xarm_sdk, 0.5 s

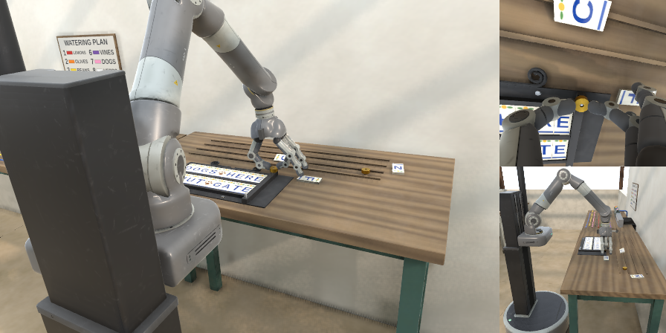R 610 -2 892, 2 -13 -99, 11 -99 13, 19, tips 0 -24 158, 30 94 177, 0 18 160, -30 95 176. Base. Camera -440 -504 1382, 80 46 -38, 47 -88 -6
arm.set_servo_cartesian([610.1, -2.1, 891.6, 172.7, -0.3, 6.6])
arm.set_gripper_position(106)
arm.move_thumb(0.0, -23.7, 158.2)
arm.move_index(30.3, 94.4, 176.6)
arm.move_middle(0.0, 18.5, 159.8)
arm.move_ring(-30.3, 94.7, 176.0)
base.move(0.0, 0.0, 0.0)

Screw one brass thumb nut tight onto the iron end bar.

arm.set_servo_cartesian([607.5, -2.3, 887.5, 172.8, 0.2, -12.9])
arm.set_gripper_position(25)
arm.move_thumb(0.0, -5.5, 147.7)
arm.move_index(30.3, 94.3, 176.6)
arm.move_middle(0.0, -9.6, 142.0)
arm.move_ring(-30.3, 95.0, 176.0)
base.move(-0.2, 0.0, 0.0)
